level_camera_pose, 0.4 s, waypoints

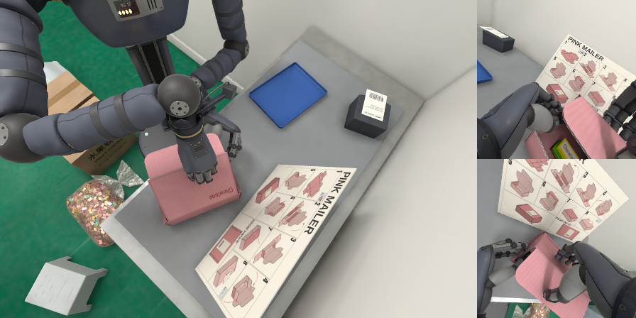R -62 570 211, -23 94 23, 48 32 -82, 68, tips 15 5 124, 21 88 125, 4 89 125, -13 89 122, -27 87 110. L 10 641 241, 2 42 -91, -100 0 -3, 3, tips 15 -36 125, 21 -54 126, 4 -53 124, -12 -60 120, -28 -50 109. Camera 1617, 6 94 34, 100 -7 0
R485643303477594523548532418068t500500500i500500500m500500500r500500500l500500500 L502660310502542409400500497003t500500500i500500500m500500500r500500500l500500500

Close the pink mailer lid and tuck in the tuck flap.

R484645303479595521548529417068t500499499i501501501l499504499 L503660310502542409400500498026t499509500i499485500m500487501r500489501l500484500
